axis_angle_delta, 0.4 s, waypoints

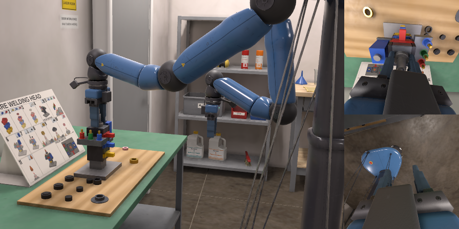R 293 -325 969, 0 0 -100, 0 -100 0, 53. L 655 1 1057, 0 0 -100, 12 99 0, 35. Base. Camera 71 1314 1395, 23 -95 -21, -97 -24 3

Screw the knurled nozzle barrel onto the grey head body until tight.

right position: 0.0 0.0 0.0
left position: 0.0 0.1 -0.1; rotation: 0.57 0.04 0.82 0.3; gripper: 5.0
base: 0.0 0.0 0.0
